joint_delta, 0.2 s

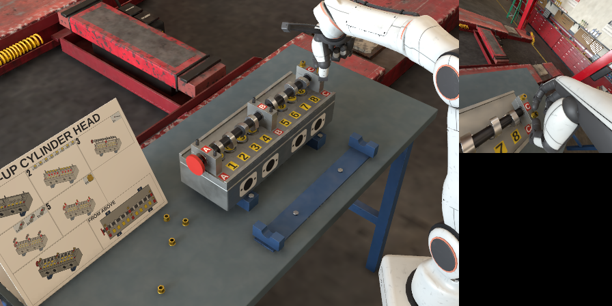R joints 60 13 96 -45 53 40, 326 -583 187, 0 1 -100, -12 -99 0, 7, tips 17 45 155, 33 83 157, 9 63 99, -14 59 88, -30 58 79. Torso joints 416. Base. Camera 478 805 1178, 5 -73 -68, -100 -7 0

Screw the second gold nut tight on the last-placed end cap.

R500500500500500500494t494507500i505494499m500500499r500500500l500500499 B500500500
